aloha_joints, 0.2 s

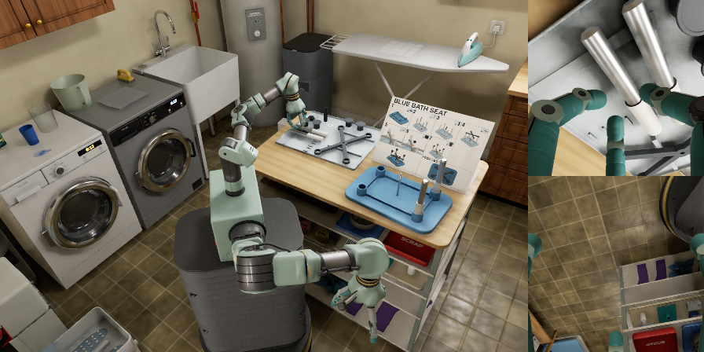R joints 3 134 -6 110 -75 89 74, 334 -455 963, 0 0 -100, 0 100 0, 142, tips 0 -82 147, 71 41 147, -71 41 147. L joints 138 84 -117 74 -130 132 -12, 375 627 908, 14 -15 -98, 71 71 0, 32, tips 0 34 147, 17 -9 146, -16 -10 147. Torso joints 179. Base. Camera 68 -1017 1952, 5 78 -63, 99 -13 -9
[2.414, 1.474, -2.049, 1.291, -2.263, 2.299, -0.211, 0.22, 0.000, 0.034, 0.147, 0.017, -0.009, 0.146, -0.016, -0.010, 0.147, 0.045, 2.331, -0.110, 1.916, -1.304, 1.550, 1.296, 1.00, 0.000, -0.082, 0.147, 0.071, 0.041, 0.147, -0.071, 0.041, 0.147, 0.179, 0.000, 0.000, 0.000]

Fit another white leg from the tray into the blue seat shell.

[2.421, 1.473, -2.057, 1.291, -2.260, 2.296, -0.210, 0.23, 0.000, 0.034, 0.147, 0.017, -0.009, 0.146, -0.016, -0.010, 0.147, 0.045, 2.332, -0.110, 1.915, -1.304, 1.550, 1.296, 1.00, 0.000, -0.082, 0.147, 0.071, 0.041, 0.147, -0.071, 0.041, 0.147, 0.179, 0.000, 0.000, 0.000]
